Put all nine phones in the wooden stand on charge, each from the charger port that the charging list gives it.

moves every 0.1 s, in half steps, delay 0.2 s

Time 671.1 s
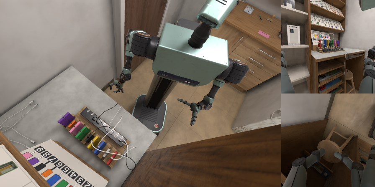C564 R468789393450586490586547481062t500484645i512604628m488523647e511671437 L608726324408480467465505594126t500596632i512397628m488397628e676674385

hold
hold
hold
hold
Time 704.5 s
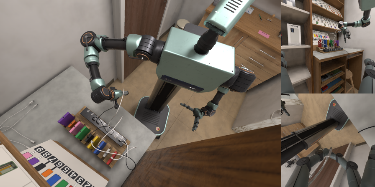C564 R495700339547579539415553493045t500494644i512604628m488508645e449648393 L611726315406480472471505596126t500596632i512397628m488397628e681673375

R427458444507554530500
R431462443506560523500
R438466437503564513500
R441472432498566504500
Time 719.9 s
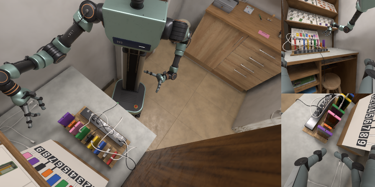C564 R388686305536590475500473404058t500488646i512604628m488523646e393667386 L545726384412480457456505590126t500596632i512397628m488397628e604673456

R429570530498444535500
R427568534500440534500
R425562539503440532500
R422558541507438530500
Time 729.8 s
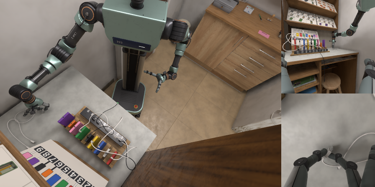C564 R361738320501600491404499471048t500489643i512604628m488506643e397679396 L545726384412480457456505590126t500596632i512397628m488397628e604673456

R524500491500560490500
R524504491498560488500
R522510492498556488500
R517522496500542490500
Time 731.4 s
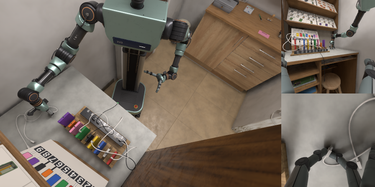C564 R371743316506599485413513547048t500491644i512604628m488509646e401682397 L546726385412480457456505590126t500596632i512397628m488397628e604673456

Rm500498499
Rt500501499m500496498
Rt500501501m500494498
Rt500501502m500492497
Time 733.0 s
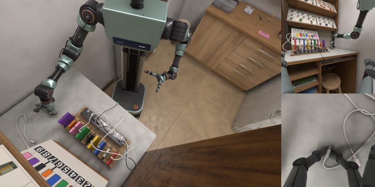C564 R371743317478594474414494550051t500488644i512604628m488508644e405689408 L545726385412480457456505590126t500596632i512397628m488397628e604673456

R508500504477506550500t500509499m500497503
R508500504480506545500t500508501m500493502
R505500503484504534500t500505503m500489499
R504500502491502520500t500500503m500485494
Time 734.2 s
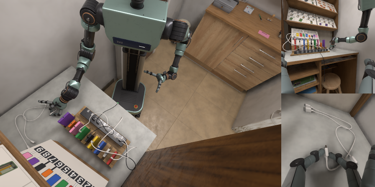C564 R372743317433561458430464561055t500483643i512604628m488507644e426701420 L545726385412480457456505590126t500596632i512397628m488397628e604673456

Rt500506503m500499502
R498498501500498500500t500510501m500498502
R501498502500494500500t500512498m500497501
R503500503500492500500t500511495m500495499
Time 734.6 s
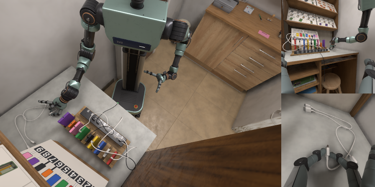C564 R372743317433561458429464561051t500488646i512604628m488509646e426701420 L545726385412480457456505590126t500596632i512397628m488397628e604673456

R503500503500492500500t500505495m500492496
R501498502503492500500t500497497m500490495
R501498502503492500500t500492498m500490495
R501498502502492499500t500493497m500491494
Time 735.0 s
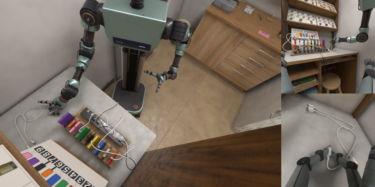C564 R373743318435561454426464557047t500492645i512604628m488510647e425700422 L545726385412480457456505590126t500596632i512397628m488397628e604673456

R501500502500494500500
R501500502500494500500t500506503m500505502
R504498502502492499500t500509504m500510505
Rm500512506
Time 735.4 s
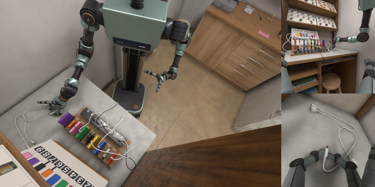C564 R373743318438562452423463552053t500483642i512604628m488503642e423700424 L545726385412480457456505590126t500596632i512397628m488397628e604673456

Rt500505501m500509504
R500500500t500503500m500502501
Rm500495498
Rm500492497
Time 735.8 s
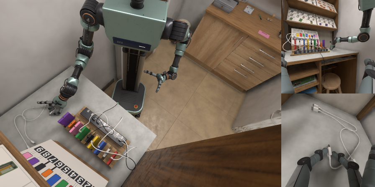C564 R374743318439562450421463550051t500492647i512604628m488515648e422700425 L545726385412480457456505590126t500596632i512397628m488397628e604673456

Rm500489495
Rm500487494
R498500501m500486493
Rm500486492
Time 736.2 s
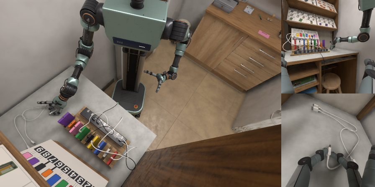C564 R374743318439562450421463550048t500492647i512604628m488511647e422700425 L545726385412480457456505590126t500596632i512397628m488397628e604673456

Rm500486493
hold
hold
hold
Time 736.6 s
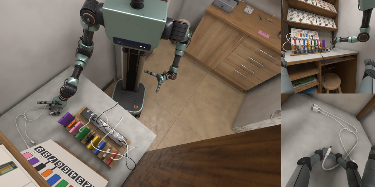C564 R373743318439562450421463550048t500490648i512604628m488506644e422700425 L546726385412480457456505590126t500596632i512397628m488397628e604673456

Rt500487502m500487492
Rt500479503m500485492
Rt500476503
Rt500476502m500490494
Rt500481502m500492494
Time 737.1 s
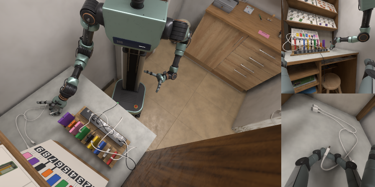C564 R373742318439562450422463550052t500483648i512604628m488501641e422700425 L546726385412480458456505590126t500596632i512397628m488397628e604673456

Rt500489502m500493494
Rt500493503m500493495
Rm500493495
Rm500493495
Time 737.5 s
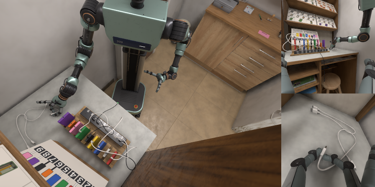C564 R373741318439561450422463550056t500475648i512604628m488493636e422699425 L546726385412480458456505590126t500596632i512397628m488397628e604673456

Rt500492502m500492494
hold
Rt500491502
hold
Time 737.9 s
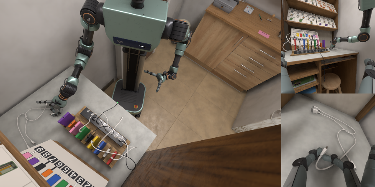C564 R373741318439561450422463550055t500476650i512604628m488493635e422699425 L546726385412480458456505590126t500596632i512397628m488397628e604673456

Rt500485499m500508507
Rt500488498m500517510
Rt500488498m500518509
Rm500519508
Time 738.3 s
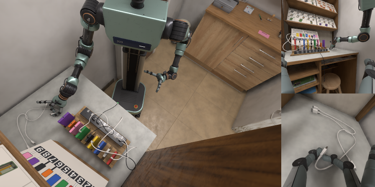C564 R373741318439561450422463550055t500476649i512604628m488493636e422699425 L546726385412480458456505590126t500596632i512397628m488397628e604673456

Rt500489500m500516505
Rt500489500m500508502
Rm500502500
hold
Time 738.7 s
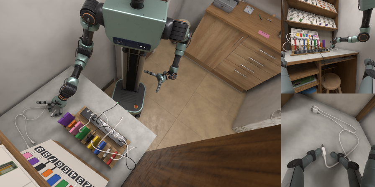C564 R373742318439561450422463550068t500474645i512604628m488515647e422699425 L546726385412480457456505590126t500596632i512397628m488397628e604673456

Rt500490501
Rt500490500
Rt500489499
Rt500490499
Rt500490499
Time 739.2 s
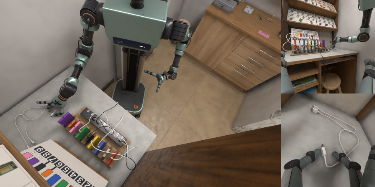C564 R373742318439562450422463550071t500472643i512604628m488518648e422699425 L546726385412480458456505590126t500596632i512397628m488397628e604673456

R501504502t500491499
R503484500501498502500t500491498
R505458493498496501500t500492498
R512432483494490502500
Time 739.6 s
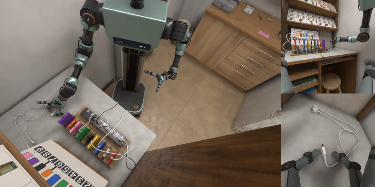C564 R373742318439562450422463550075t500468640i512604628m488518648e422699425 L546726385412480457456505590126t500596632i512397628m488397628e604673456

R522416474491484505500
R533412468489478506500t500499499m500500499
R539410462485476507500
R540414464484474508500
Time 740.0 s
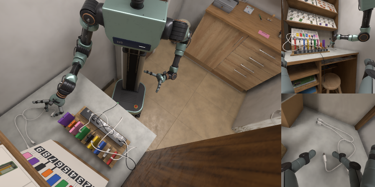C564 R376729314442559444419463546083t500461638i512604628m488518648e419698426 L545726385412480457456505590126t500596632i512397628m488397628e604673456

R542414465485474510500
R543414470483474511500
R545414473481474511500
R546414477481476511500
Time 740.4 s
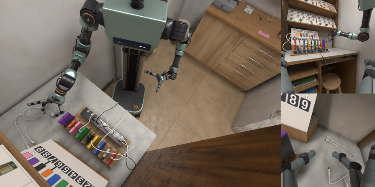C564 R386707305452547426413462532083t500460638i512604628m488518647e418698426 L545726385412480457456505590126t500596632i512397628m488397628e604673456

R545412479482476513500
R546410480480474514500
R544410481479476512500
R544410484479476512500
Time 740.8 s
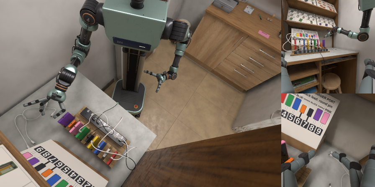C564 R396688299464531412412457521083t500460638i512604628m488518647e416697425 L545726385412480457456505590126t500596632i512397628m488397628e604673456

R541412487479476512500
R541410487476478512500
R541406487475478510500
R539410488476478509500
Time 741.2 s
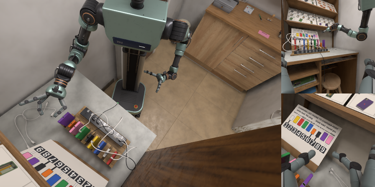C564 R406668295478514403414451513083t500460638i512604628m488518647e413696423 L545726385412480457456505590126t500596632i512397628m488397628e604673456

R539406491474478509500
R537412495474480506500
R536416496474480503500
R530430499477484501500
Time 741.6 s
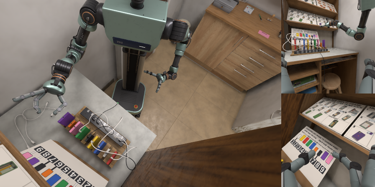C564 R415648293493494400415448509083t500460638i512604628m488518647e410694418 L545726385412480457456505590126t500596632i512397628m488397628e604673456

R520452502484490500500
R511474504
hold
R501498502
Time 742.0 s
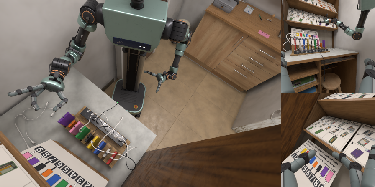C564 R421635292503481402415448508083t500460638i512604628m488518647e409693413 L545726385412480457456505590126t500596632i512397628m488397628e604673456

hold
hold
B501501500
B503505497
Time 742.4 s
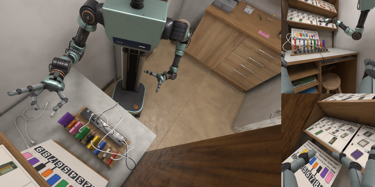C564 R421634292503480402415448508083t500460638i512604628m488518647e410693412 L545726385412480457456505590126t500596632i512397628m488397628e604673456

B507514491
B512525483
B517534477
B522542472
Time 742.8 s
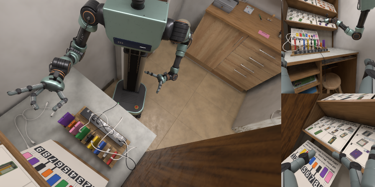C564 R421634292501480402415448509083t500460638i512604628m488518647e412693412 L547725382411480459457505590126t500596632i512397628m488397628e607673453

B526548467
B529552464
B531557461
B532558461
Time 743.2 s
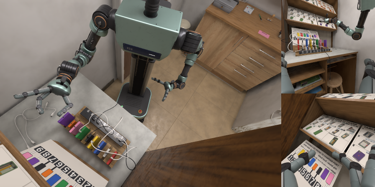C564 R427634287493480402416448517083t500460638i512604628m488518647e426693408 L561726365408480467466505594126t500596632i512397628m488397628e624673433

B531557461
B530555462
B528551465
B525546469
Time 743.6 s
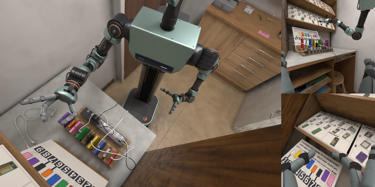C564 R432634280482481404419448525083t500460638i512604628m488518647e446693400 L573726344405480477476505597126t500596632i512397628m488397628e645673401

B520539474
B517532478
B512522484
B506512491
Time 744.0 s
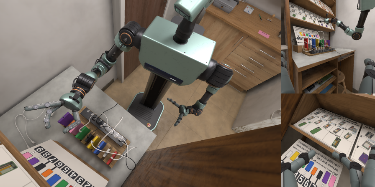C564 R436634273472481406422448534083t500460638i512604628m488518647e461693392 L583726322403480487486504599126t500596632i512397628m488397628e660673374

hold
hold
hold
hold
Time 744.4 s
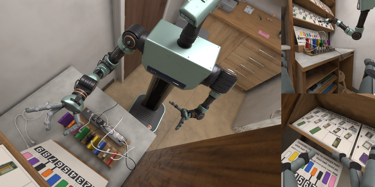C564 R437634272470481407423448536083t500460638i512604628m488518647e466693390 L585726317403480490488505599126t500596632i512397628m488397628e664673365

hold
hold
hold
hold
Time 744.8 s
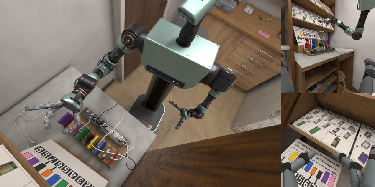C564 R436634273470481407422448536083t500460638i512604628m488518647e466693390 L584726318403480489488505599126t500596632i512397628m488397628e664673365

R498498504
hold
R496508498503500503500
R481526493506498511500
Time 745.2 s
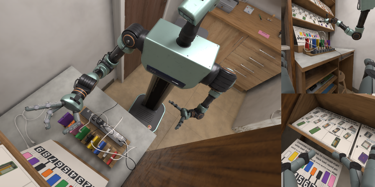C564 R436634273470480407422448536083t500460638i512604628m488518647e466693390 L584726318403480489488505599126t500596632i512397628m488397628e664673365

R462548492511494517500
R446568501516492516500
R436582514518494509500
R434588527518494500500
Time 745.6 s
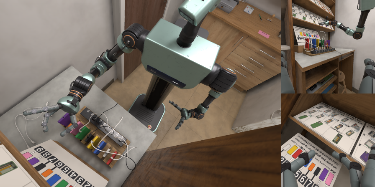C564 R432640271473483405426441531083t500460638i512604628m488518647e462690393 L585726318403480489488505599126t500596632i512397628m488397628e664673365

R442586533518494490500
R445588538520498483500
R448588538522500479500
R451586538526502478500
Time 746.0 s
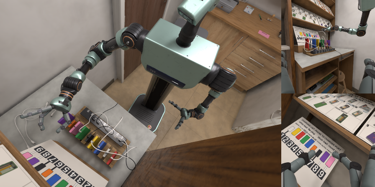C564 R417662277479498402424438518083t500460638i512604628m488518647e453680407 L584726318403480489488505599126t500596632i512397628m488397628e664673365

R448588541527504480500
R448586543527504483500
R445584546528506484500
R443580547529506489500
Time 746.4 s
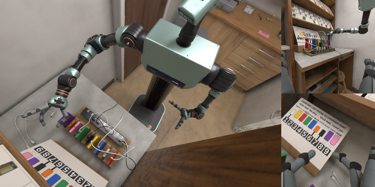C564 R407679284478517404416447510083t500460638i512604628m488518647e448672415 L584726318403480489488505599126t500596632i512397628m488397628e664673365

R443578553529504491500
R441574557528502493500
R442572561526500494500
R444570564525498495500
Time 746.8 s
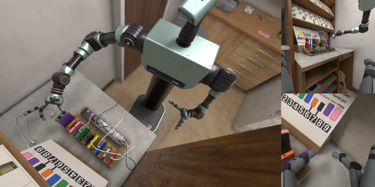C564 R393700297478541412411454501083t500460638i512604628m488518647e446667417 L584726318403480489488505599126t500596632i512397628m488397628e664673365

R447570568525496495500
R451568569523494494500
R458570571520492493500
R467574567516490494500
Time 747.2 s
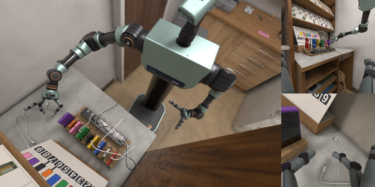C564 R381716312482557420409459491083t500460638i512604628m488518647e445667416 L584726318403480489488505599126t500596632i512397628m488397628e664673365

R480568551512490495500
R493558526506492495500
R502538506503496497500
R504518499
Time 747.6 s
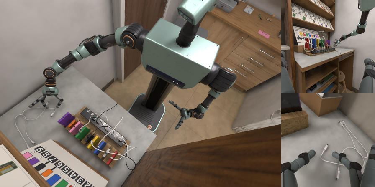C564 R375731324490566425409464481083t500460638i512604628m488518647e445670410 L584726318403480489488505599126t500596632i512397628m488397628e664673365

R503502500
hold
hold
hold
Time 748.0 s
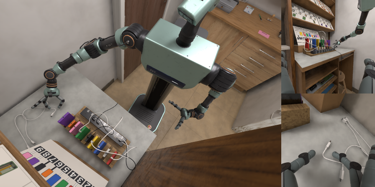C564 R375736325492567426408466479083t500460638i512604628m488518647e445673406 L584726318403480489488505599126t500596632i512397628m488397628e664673365

Rt500496504m500502500
Rt500504508
Rt500504507
Rt500508505
Rt500513503
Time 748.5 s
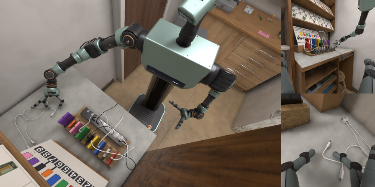C564 R375736325492567426408466479086t500458642i512604628m488519647e445673406 L584726318403480489488505599126t500596632i512397628m488397628e664673365

Rt500516501
Rt500517500
Rt500515499
Rt500510499
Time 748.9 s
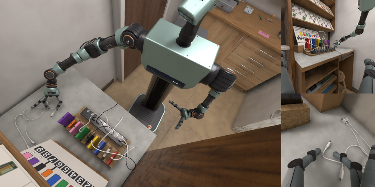C564 R375736325492567426408466479069t500475647i512604628m488520647e445673406 L584726318403480489488505599126t500596632i512397628m488397628e664673365

hold
Rt500502499
hold
R503498497
R502504483499498496500
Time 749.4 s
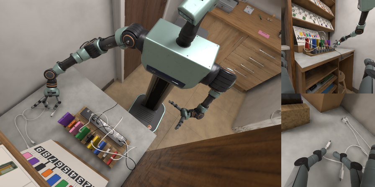C564 R375736325492567426408466479057t500487646i512604628m488520647e445673406 L584726318403480489488505599126t500596632i512397628m488397628e664673365

R503508469498498491500
R503512463498500491500
R503514469498500494500
R503516482
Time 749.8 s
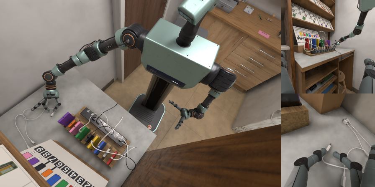C564 R375737320495566425407469478057t500487645i512604628m488520647e445674400 L584726318403480489488505599126t500596632i512397628m488397628e664673365

R502518493
R499514498
R497510500
R497504500
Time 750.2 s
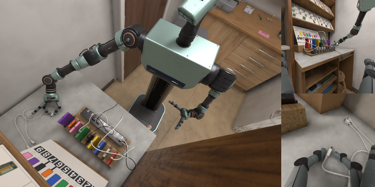C564 R375741317497565424407471479057t500487645i512604628m488520647e445675392 L584726318403480489488505599126t500596632i512397628m488397628e664673365

hold
R501498502
hold
hold
hold
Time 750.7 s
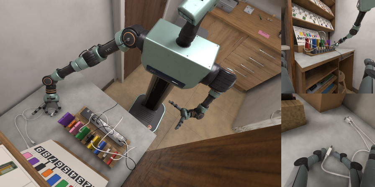C564 R375743316497566425407471479057t500487645i512604628m488520647e445675390 L584726318403480489488505599126t500596632i512397628m488397628e664673365

hold
R501496502
hold
hold
R503498500
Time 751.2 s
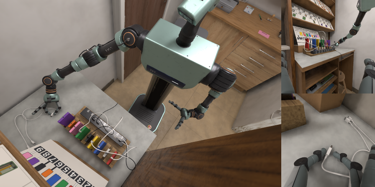C564 R375743317497566425407471479057t500487645i512604628m488520647e445675390 L584726318403480489488505599126t500596632i512397628m488397628e664673365

hold
Rm500486497
hold
Rm500486497
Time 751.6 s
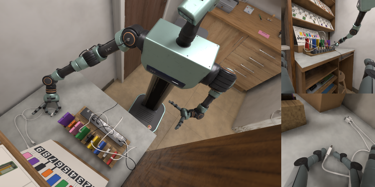C564 R375743317497566425407471479057t500487645i512604628m488519647e445675390 L584726318403480489488505599126t500596632i512397628m488397628e664673365

Rm500492498
Rm500491498
Rt500502500m500489496
Rt500504499m500487495
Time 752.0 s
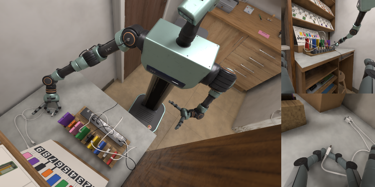C564 R375743317497566425407471479051t500487646i512604628m488506644e445675390 L584726318403480489488505599126t500596632i512397628m488397628e664673365

Rt500508497m500487493
Rt500512494m500487492
Rt500513493
hold
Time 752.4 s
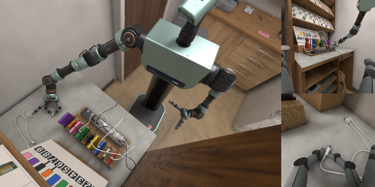C564 R375742317497566425407471479050t500486646i512604628m488503644e445675390 L584726318403480489488505599126t500596632i512397628m488397628e664673365

hold
Rt500501501m500498499
Rt500503500m500488493
Rt500506498m500487492
